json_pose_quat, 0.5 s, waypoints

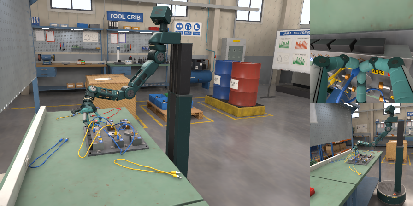R 579 258 916, -14 39 -91, -65 -73 -21, 7, tips 0 -14 137, 4 3 133, -14 8 137. Base. Camera 682 1664 1414, -33 -91 -24, -94 33 2
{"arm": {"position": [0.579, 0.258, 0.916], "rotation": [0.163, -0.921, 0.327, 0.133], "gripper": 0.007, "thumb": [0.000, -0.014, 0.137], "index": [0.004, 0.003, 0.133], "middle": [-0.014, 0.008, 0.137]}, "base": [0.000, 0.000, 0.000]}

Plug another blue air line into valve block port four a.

{"arm": {"position": [0.579, 0.257, 0.913], "rotation": [0.173, -0.922, 0.324, 0.121], "gripper": 0.000, "thumb": [0.000, -0.008, 0.133], "index": [0.003, 0.002, 0.132], "middle": [-0.004, 0.004, 0.131]}}
